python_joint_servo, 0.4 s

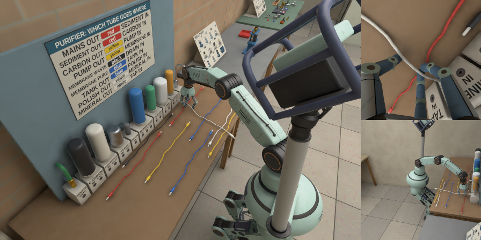R joints 28 55 48 8 64 -32, 591 -317 833, 7 0 -100, 100 1 7, 29, tips 0 -52 146, 7 3 146, -7 4 146. Torso joints 204. Base. Camera 30 704 1766, 37 -63 -68, -86 -51 0
arm.servo_j([0.492, 0.955, 0.842, 0.135, 1.125, -0.550])
arm.gripper.move(0.029)
arm.move_thumb(0.000, -0.052, 0.146)
arm.move_index(0.007, 0.003, 0.146)
arm.move_middle(-0.007, 0.004, 0.146)
torso.move(0.204)
base.move(0.000, 0.000, 0.000)

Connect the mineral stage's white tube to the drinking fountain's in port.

arm.servo_j([0.525, 0.873, 0.930, 0.090, 1.191, -0.665])
arm.gripper.move(0.027)
arm.move_thumb(0.000, -0.053, 0.147)
arm.move_index(0.006, 0.003, 0.146)
arm.move_middle(-0.005, 0.003, 0.146)
